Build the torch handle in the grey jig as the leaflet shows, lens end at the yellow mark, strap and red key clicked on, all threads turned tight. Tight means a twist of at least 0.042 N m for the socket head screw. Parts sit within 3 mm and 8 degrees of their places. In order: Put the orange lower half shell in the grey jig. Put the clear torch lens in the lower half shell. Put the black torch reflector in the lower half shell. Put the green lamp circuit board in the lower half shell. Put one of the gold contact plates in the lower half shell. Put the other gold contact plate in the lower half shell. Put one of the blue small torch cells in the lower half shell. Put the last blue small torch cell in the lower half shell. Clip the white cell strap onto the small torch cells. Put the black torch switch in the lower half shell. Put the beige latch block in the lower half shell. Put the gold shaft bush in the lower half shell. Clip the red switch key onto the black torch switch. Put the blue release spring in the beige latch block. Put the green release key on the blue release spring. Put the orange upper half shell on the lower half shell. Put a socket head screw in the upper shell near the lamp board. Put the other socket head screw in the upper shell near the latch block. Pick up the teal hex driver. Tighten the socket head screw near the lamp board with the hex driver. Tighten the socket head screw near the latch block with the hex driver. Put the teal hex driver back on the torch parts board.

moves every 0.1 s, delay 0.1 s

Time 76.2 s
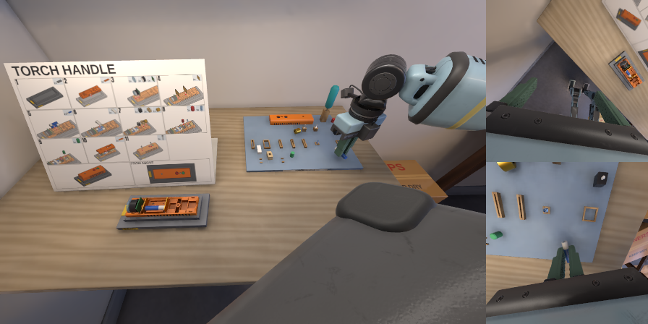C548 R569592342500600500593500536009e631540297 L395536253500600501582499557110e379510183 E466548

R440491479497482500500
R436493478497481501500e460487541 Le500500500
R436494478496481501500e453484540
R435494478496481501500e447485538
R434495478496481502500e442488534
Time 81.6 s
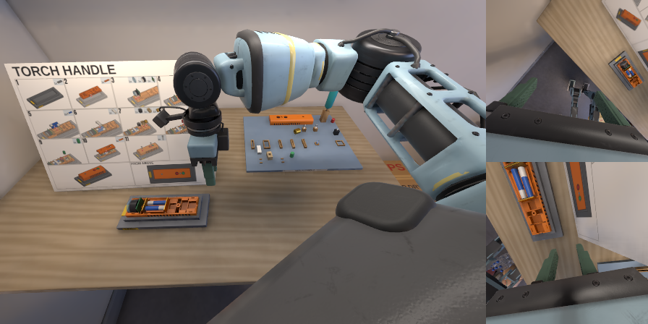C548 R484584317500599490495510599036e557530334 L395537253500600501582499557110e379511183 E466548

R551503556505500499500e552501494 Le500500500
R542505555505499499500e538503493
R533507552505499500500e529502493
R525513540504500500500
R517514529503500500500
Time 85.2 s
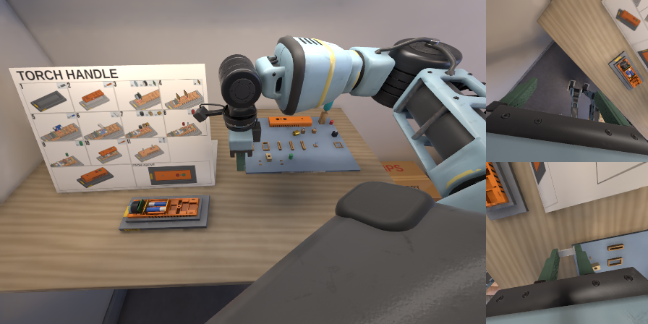C548 R495587326500600502495498600030e571532334 L395538254500600501582499557110e379511183 E466548

R442491461e433491496
R439494469e434495491
R439496475e437498486
R445498481e445498483
R456503485500501501500
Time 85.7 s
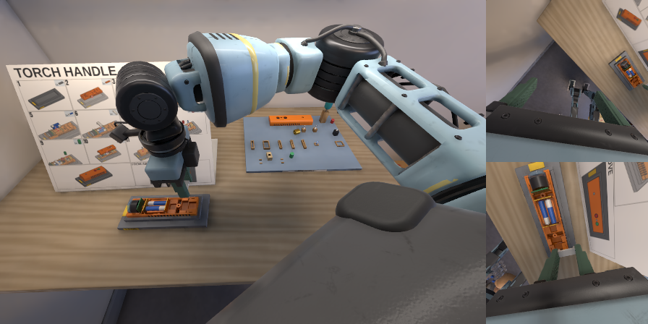C548 R464583305501600501496499600030e536528330 L395538253500600501582499557110e379511183 E466548

R472512491
R484517496
R494515499
R499511500
R500506501
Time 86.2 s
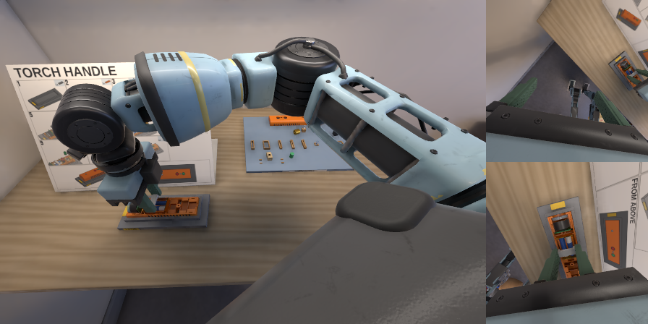C548 R450588300500600501497499600030e522531325 L395538253500600501582499557110e379511183 E466548

R500502501
hold
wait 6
R500501500
R500503500
R500504500
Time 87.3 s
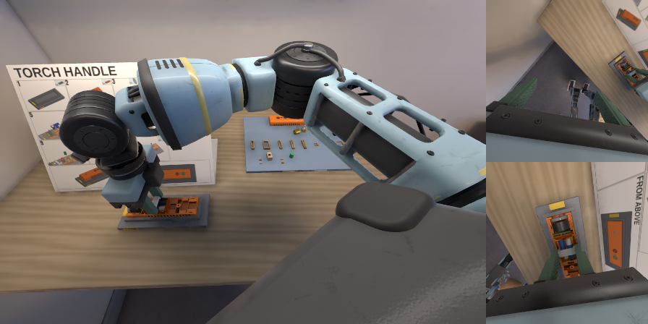C548 R450590301500600501497499600030e522532325 L395538253500600501582499557110e379511183 E466548

R500503500
R500502500
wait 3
R500503500
R500506500
R500508500
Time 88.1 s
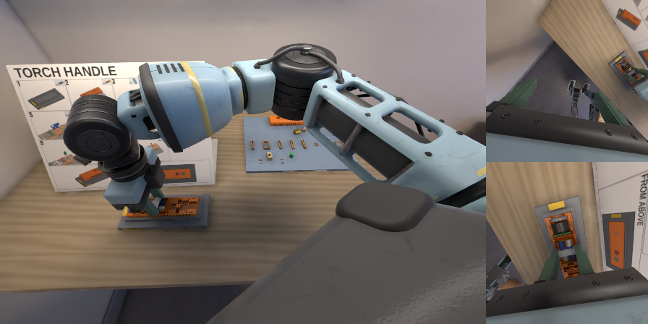C548 R450592301500600501497499600030e522533325 L395538253500600501582499557110e379511183 E466548

R500510500
hold
hold
R501505500
R501501500
R501500500
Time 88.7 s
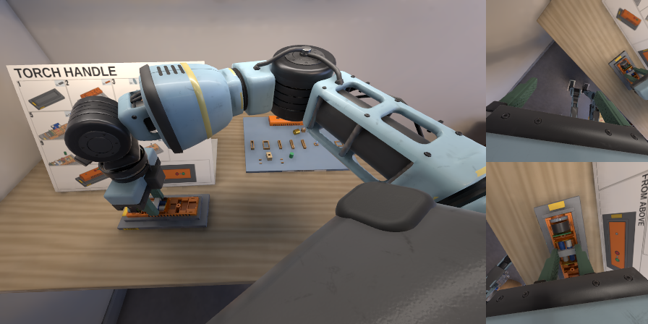C548 R450592301499600501497499600030e522534325 L395538253500600501582499557110e379511183 E466548

hold
R500500500
hold
R500500500500500500510
R500500500500500500506
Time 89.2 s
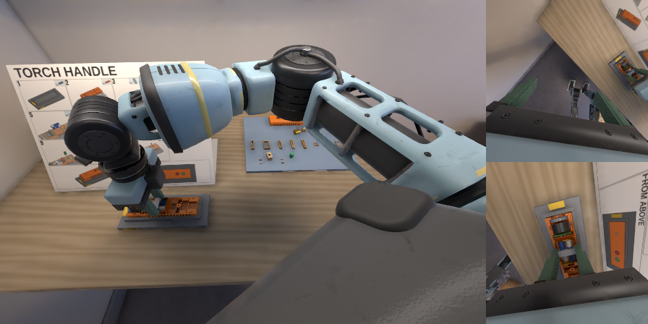C548 R450592301500600501497499600031e522534325 L395538253500600501582499557110e379511183 E466548

hold
hold
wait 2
R501492500
R503484502500499500500
R515482509500495500500e515488506
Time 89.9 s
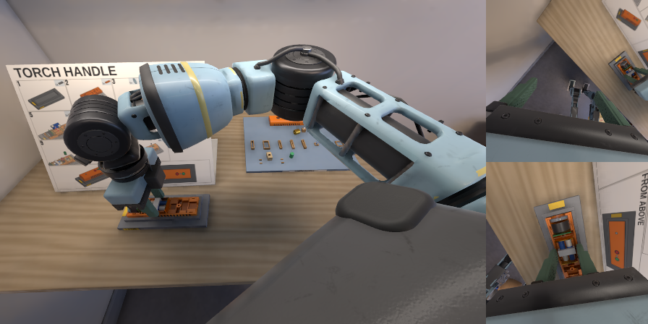C548 R450591301500600501497499600036e523533325 L395538253500600501582499557110e379511183 E466548

R530485517500490500500e530488512
R546489526500486500500
R556495531500483499490
R559497533500482500500
R559500533500481500500e566503508
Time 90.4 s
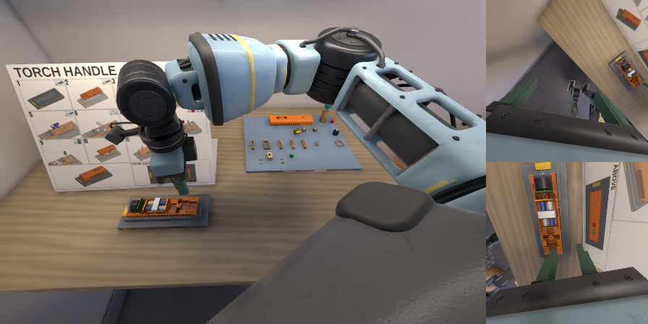C548 R469583311500600501476499597034e543529332 L395538253500600501582499557110e379511183 E466548

R560500534500481499500e565502502
R560500533500481499500e562502496
R560500534500481499500
R559501533500482499500
R559501533500482499500
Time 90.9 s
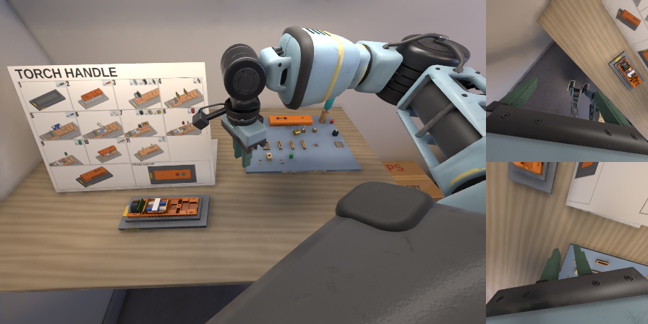C548 R502584330500600501443499582026e579532333 L395538254500600501582499557110e379511183 E466548

R560500534500481500500
R560500534500481500500
R560500534500481499500
R559500533500481499500
R559500533500481499500
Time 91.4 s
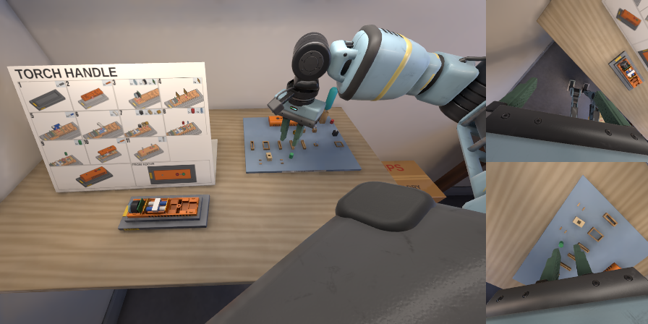C548 R535584349500600500418500558026e607536321 L395538254500600501582499557110e379511183 E466548

R560500534500481500500
R558500533501481500500
R553503530501483500500
R545505526501485500500
R534509520500488499500
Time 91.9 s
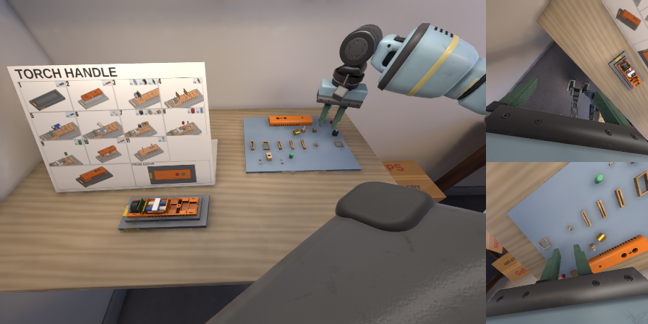C548 R568585367500600500403500526026e620538311 L395538254500600501582499557110e379511183 E466548

R524512515500492499500
R513512508501496499500
R505510502
R500505500
R499502500500500500500
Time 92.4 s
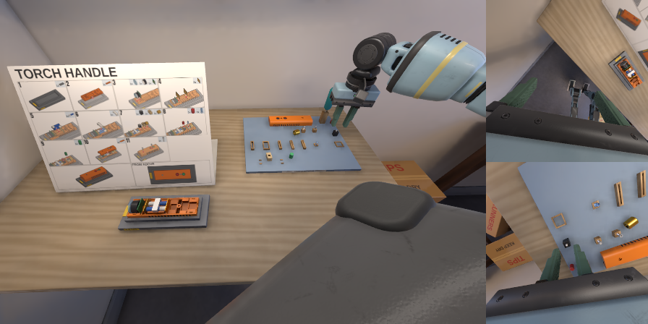C548 R579590373501600500401500513026e621539309 L395538254500600501582499557110e379511183 E466548

hold
hold
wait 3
R500501500500494500500
R500504500500489501500
R500508500500488501500
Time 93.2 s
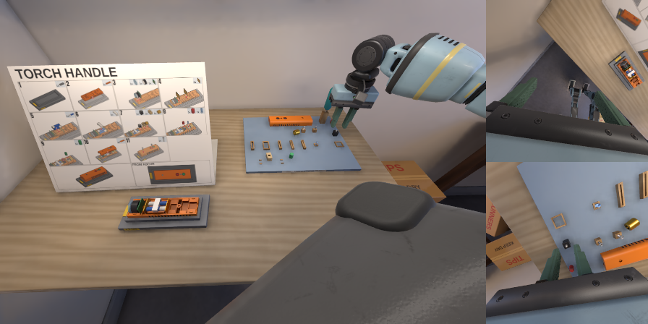C548 R579591373501600500400501510026e621539309 L395538254500600501582499557110e379511183 E466548

R500510499500490500500
R500511499500494500500
R500511500
hold
R500502500
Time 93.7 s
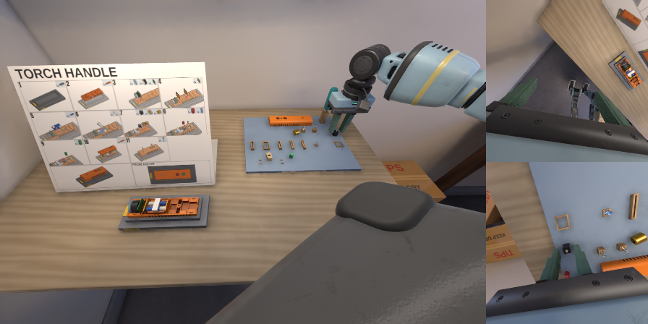C548 R579596373500600500400500495026e622540309 L395538254500600501582499557110e379511183 E466548

R500500500
R500500500500500500481
hold
hold
hold
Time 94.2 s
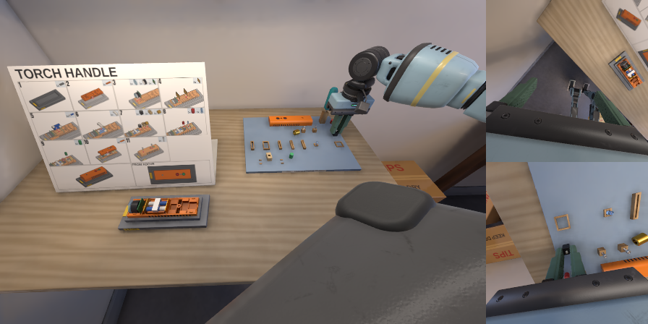C548 R579597373500600500400500495013e622540309 L395538254500600501582499557110e379511183 E466548

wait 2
R499492500
R496483498500502500500
R484480491500506500500
R470483482500511500500
R457488474500516500500
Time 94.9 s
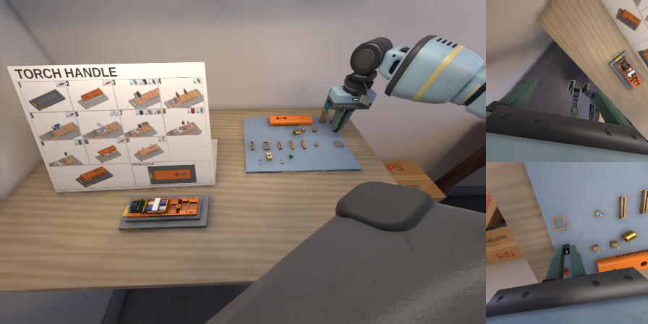C548 R576591371500600501400500500013e621539309 L395538254500600501582499557110e379511183 E466548

R448492468499520500500
R444495466499521500500
R442497465499522500500e478499520
R443497466499522500500e475498521
R443496466500522500500e469497523
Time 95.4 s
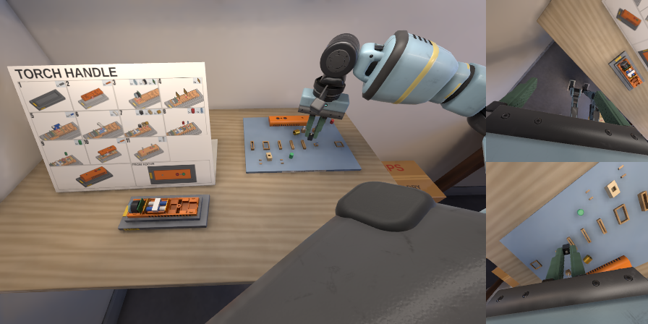C548 R548587354500600501407500535013e614539316 L395538254500600501582499557110e379511183 E466548

R442497465500522501500e463497524
R442497465500522501500
R443497466499522500500
R443496466499523500500
R443497466500523501500e444496517
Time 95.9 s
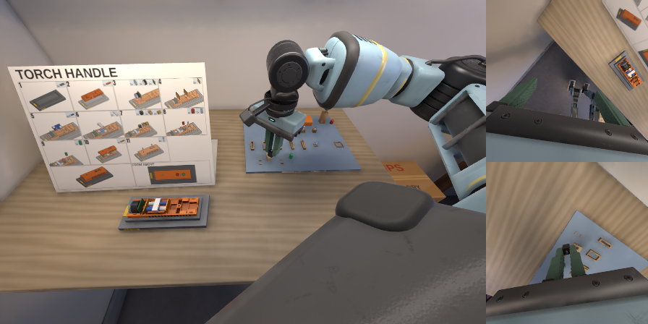C548 R516585335500600501429499570013e592538329 L395539254500600501582500557110e379511183 E466548

R442497466500522501500e440494513
R443496466500522500500e436493508
R443497465499522500500
R443497466500522501500
R445499467500521501500
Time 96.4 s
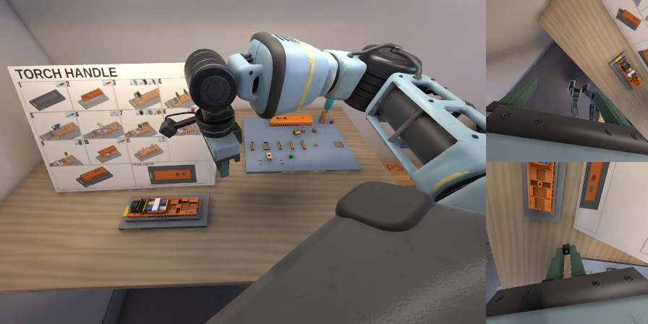C548 R484583316501600501464499593013e558536335 L395538254500600501582499557110e379511183 E466548

R452502472500518501500e447497489
R461506477500515501500e459498489
R475512485500510501500
R486517492500506501500
R494516497
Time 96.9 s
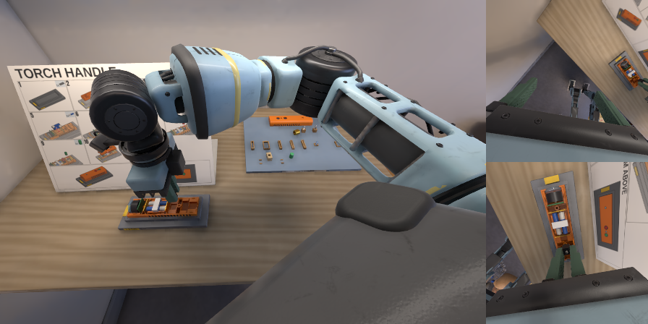C548 R461585302500600501494499600013e532535330 L395538254500600501582499557110e379511183 E466548

R499511500
R500506500
hold
hold
hold
hold
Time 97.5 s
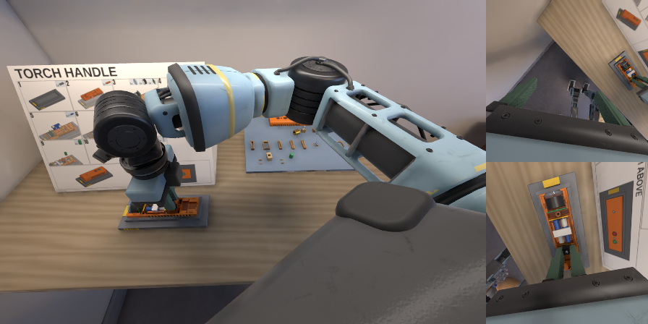C548 R459590301500600501496499600013e530538329 L395538254500600501582499557110e379511183 E466548

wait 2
R501500500
hold
R500502500
R500504500
R500505500
R500505500
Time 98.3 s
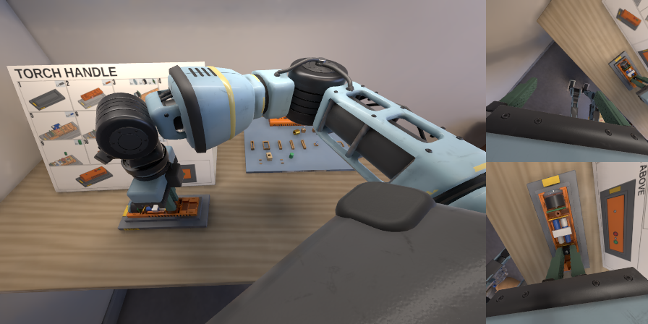C548 R459591301500600501496499600013e530539329 L395538254500600501582499557110e379511183 E466548

R500504500
hold
hold
hold
R500500500500500500510
R500500500500500500506
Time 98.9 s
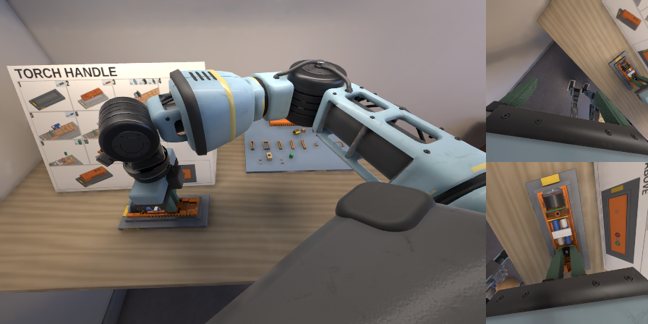C548 R459593301500600501496499600013e530540329 L395538254500600501582499557110e379511183 E466548

hold
hold
hold
hold
R501491501
R504483502
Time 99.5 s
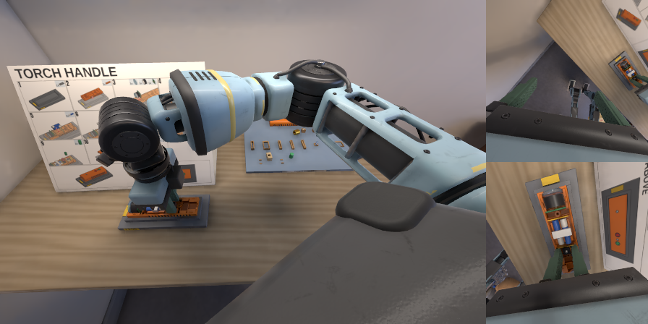C548 R459592301500600501496499600019e530540329 L395538254500600501582499557110e379511183 E466548

R517482507500499500500
R533485515
R549491523500498499500e552494513
R560497529500497499517e565497511
R562501534500497500500e572503506
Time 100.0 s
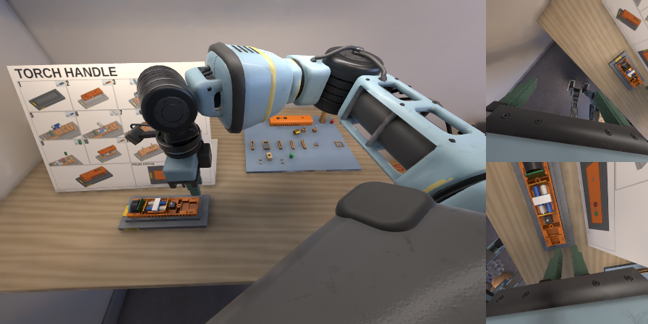C548 R476585309500600501494499600019e545536333 L395538254500600501582499557110e379511183 E466548

R560502539499497500500e570503499
R558503545499497499500e565502493
R553503547500497499500
R546504545500497499500
R537506540
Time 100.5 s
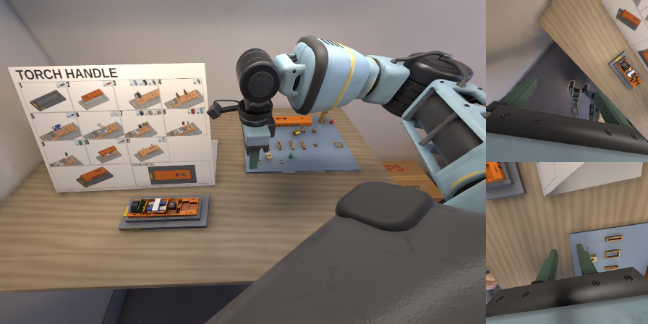C548 R508586332500600500488500599036e582538332 L395539254500600501582499557110e379511183 E466548

R528510531501499500500
R519514521501499500500
R510513511
R503510504
R500505501
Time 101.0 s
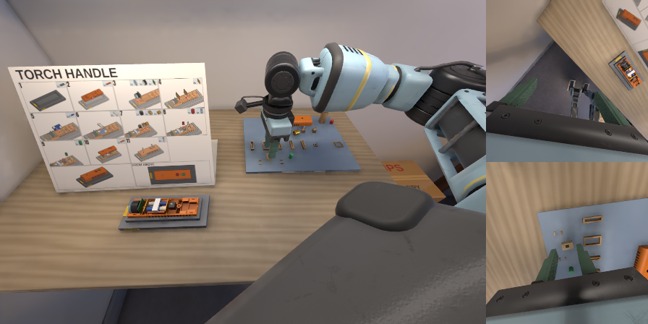C548 R519592345500600501486499599036e594541328 L395539254500600501582499557110e379511183 E466548

hold
hold
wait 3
R500506500e500507501 Le500504502
R500511500
R500510500
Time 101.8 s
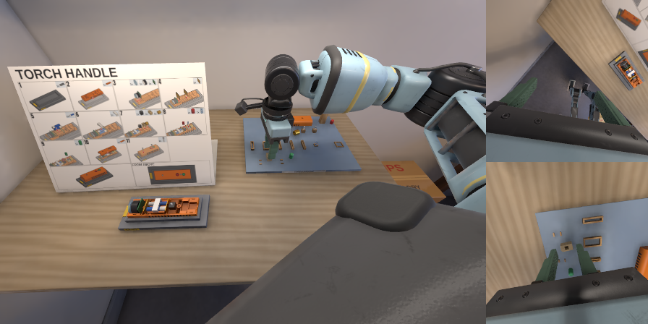C548 R519593345500600501486499599036e594541328 L395538253500600501582499557110e379511183 E466548

R500506500
R500505500
R500502500
hold
R500500500500499500478
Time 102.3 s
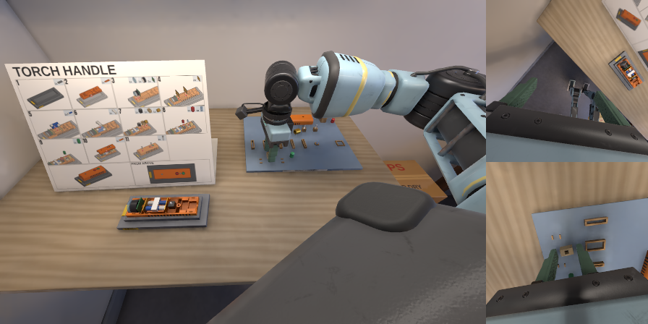C548 R519596345500600501486499599036e594543328 L395537253500600501582499557110e379511183 E466548

hold
hold
hold
hold
hold
R499491500
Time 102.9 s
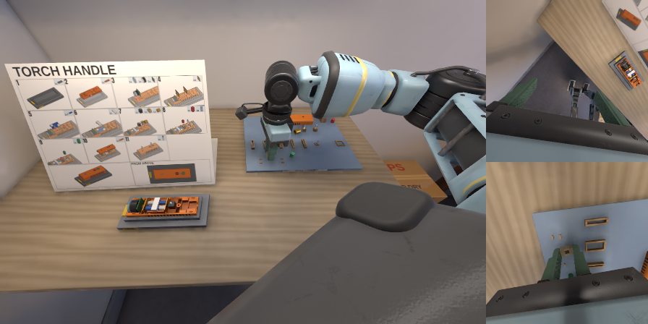C548 R519596345500600501485499599023e594543328 L395537253500600501582499557110e379511183 E466548

R497483497
R485480488500501500500
R471481477500502500500
R458484466500503500500e461492513
R449487458499503500500e449493514
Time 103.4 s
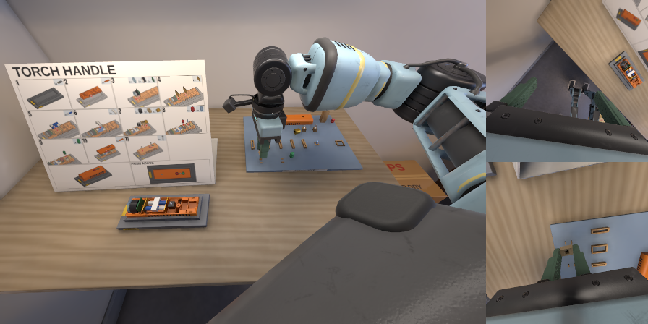C548 R510587337500600501488499599023e589541330 L395537253500600501582499557110e379511183 E466548

R445490456499503500500e441494511
R444492455500503500500e437494507
R445493456500503500500e436494502
R448496458500503500500e439496497
R454498463500502501500
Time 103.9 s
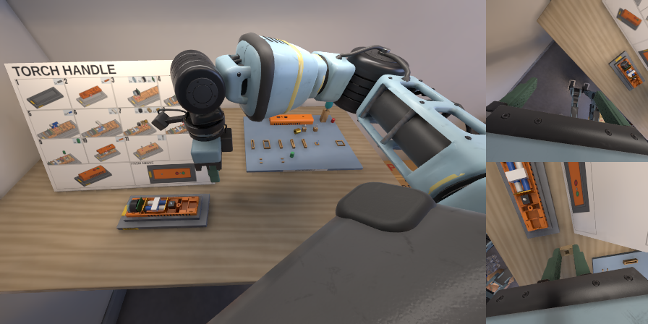C548 R480582313501600501493499600023e556536335 L395537253500600501582499557110e379510183 E466548

R463503470500502501500
R476510480
R487516490
R494515496
R499511499
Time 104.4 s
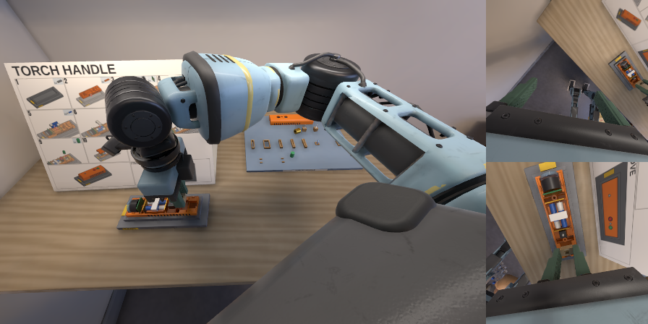C548 R465587301500600501496499600023e536538331 L395537253500600501582499557110e379510183 E466548

R501506500
hold
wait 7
R499501500
R499503500
R500505500
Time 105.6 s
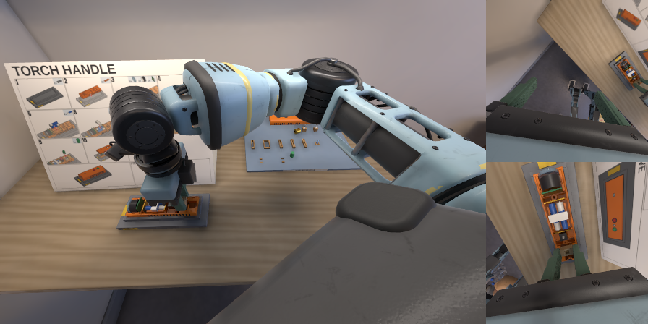C548 R465589301500600501496499600023e536540331 L395537253500600501582499557110e379510183 E466548

R500505500
R500504500
R500504500
hold
R500501500
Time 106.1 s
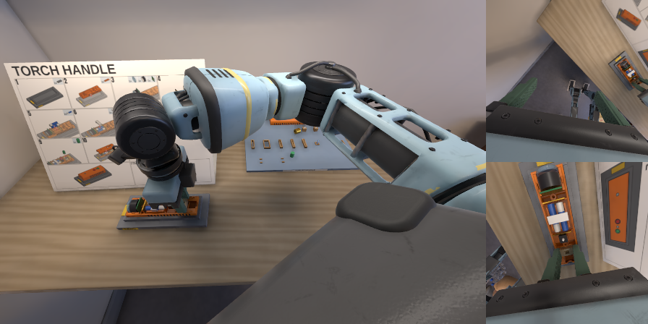C548 R465591301500600501496499600023e536541331 L395537253500600501582499557110e379510183 E466548

hold
hold
R500500500500500500510
R500500500500500500506
hold
hold
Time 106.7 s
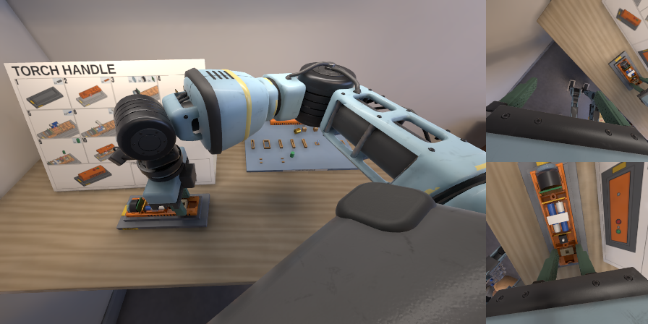C548 R465592301500600501496499600033e536541331 L395537253500600501582499557110e379510183 E466548

hold
hold
hold
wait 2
R501492501
R503484503
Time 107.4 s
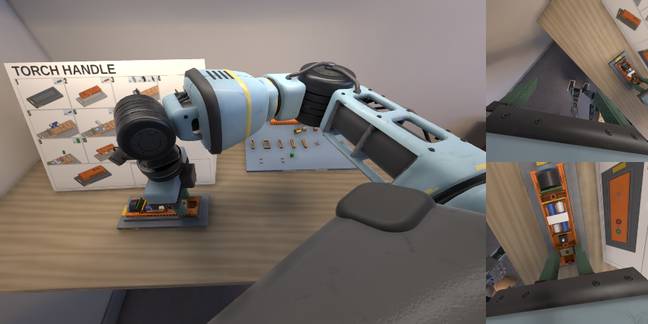C548 R465591301500600501496499600029e536541331 L395537253500600501582499557110e379510183 E466548

R514482512500498500500e518488505
R528485524500496500500e533490508
R541490537500495500500e549495509
R550496545499493500500e561500507
R553499547499492500500e562501502
